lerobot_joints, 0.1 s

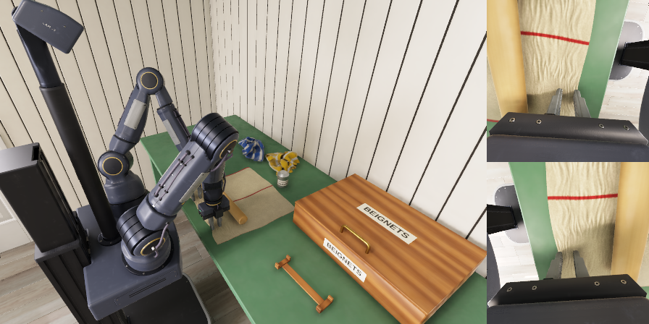R joints -9 39 14 128 -56 34 -17, 324 -94 14, 0 0 -100, 100 0 0, 21. L joints -17 38 2 129 -47 28 -27, 328 104 14, 0 0 -100, -100 0 0, 22. Torso joints 488. Base. Camera 31 -784 794, 44 71 -55, 85 -53 -1
{"right_j1.pos": -8.7, "right_j2.pos": 39.2, "right_j3.pos": 13.9, "right_j4.pos": 128.5, "right_j5.pos": -56.1, "right_j6.pos": 33.7, "right_j7.pos": -16.9, "right_grip.pos": 19, "left_j1.pos": -17.2, "left_j2.pos": 37.6, "left_j3.pos": 1.9, "left_j4.pos": 128.6, "left_j5.pos": -46.6, "left_j6.pos": 28.2, "left_j7.pos": -27.3, "left_grip.pos": 20, "t1.pos": 488.1, "forward.pos": 0.0, "left.pos": 0.0, "turn_left.pos": 0.0}

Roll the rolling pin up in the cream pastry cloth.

{"right_j1.pos": -8.1, "right_j2.pos": 39.7, "right_j3.pos": 14.1, "right_j4.pos": 127.5, "right_j5.pos": -55.7, "right_j6.pos": 34.2, "right_j7.pos": -17.9, "right_grip.pos": 12, "left_j1.pos": -16.4, "left_j2.pos": 37.9, "left_j3.pos": 2.4, "left_j4.pos": 127.6, "left_j5.pos": -46.0, "left_j6.pos": 29.0, "left_j7.pos": -28.4, "left_grip.pos": 13, "t1.pos": 487.8, "forward.pos": -0.2, "left.pos": 0.0, "turn_left.pos": 0.0}
